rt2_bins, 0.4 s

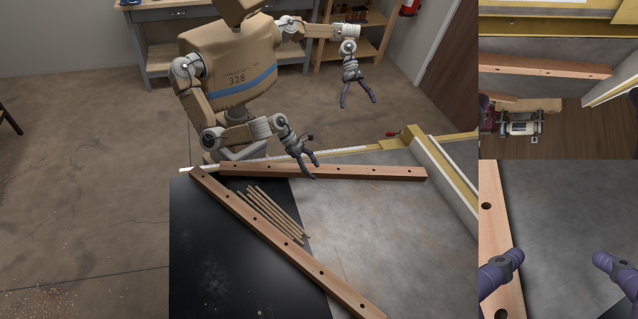R 583 -67 92, 72 24 -65, 48 -85 22, 63, tips 0 -40 146, 0 40 147. L 479 304 167, 69 -32 -64, 42 91 0, 126, tips 0 75 146, 0 -74 147. Base. Camera 990 -732 987, -53 40 -75, 62 79 -2

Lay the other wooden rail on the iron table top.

0 150 55 126 125 147 64 129 128 128 128 128 128 128 128 128 128 128 128 128 0 128 128 128 128 128 128 128 128 128
